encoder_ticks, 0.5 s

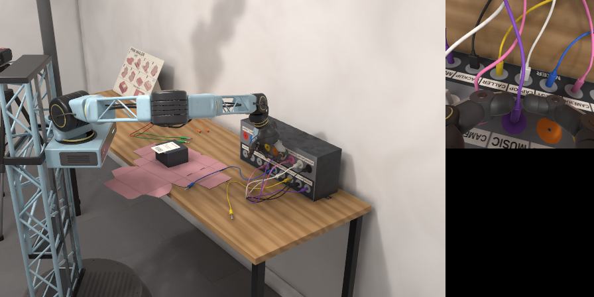R joints 41 75 76 98 -91 58 -73, 852 82 128, 35 11 -93, -65 74 -16, 9, tips 0 -18 158, 30 124 157, 0 14 160, -30 121 160. Torso joints 538. Base. Camera 612 -1929 1112, 1 91 -42, 100 -1 0
2509,2903,2916,3160,1007,2709,1216,9,0,-18,158,30,124,157,0,14,160,-30,121,160,538,0,0,2048

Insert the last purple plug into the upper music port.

2510,2903,2916,3160,1007,2709,1215,0,0,-9,154,30,121,159,0,-1,153,-30,123,158,538,0,0,2048
